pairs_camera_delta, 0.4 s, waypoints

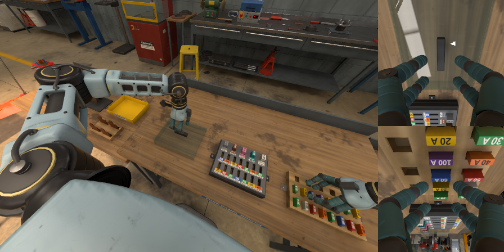R 465 244 467, -41 40 82, -41 72 -56, 34, tips 19 -25 131, 19 25 131, -19 24 131, -19 -24 131. L -36 -1 598, 0 61 79, 42 -72 55, 38, tips 19 27 131, 19 -27 131, -19 -27 131, -19 27 131. Base. Camera 586, 0 -61 -79

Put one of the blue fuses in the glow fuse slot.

R: position x=-1 y=+10 z=+14 rotation rx=-0.3 ry=+0.1 rz=+0.6 grip=-24 thumb thumb_x=+0 thumb_y=+5 thumb_z=+0 index index_x=+0 index_y=-5 index_z=+0 middle middle_x=+0 middle_y=-4 middle_z=+0 ring ring_x=+0 ring_y=+4 ring_z=+0 | L: position x=+0 y=+0 z=+0 grip=-1 thumb thumb_x=+0 thumb_y=+0 thumb_z=-1 index index_x=+0 index_y=+0 index_z=+0 middle middle_x=+0 middle_y=+0 middle_z=+0 ring ring_x=+0 ring_y=+1 ring_z=+0 | base forward=+0 left=+0 turn_left=+0.0
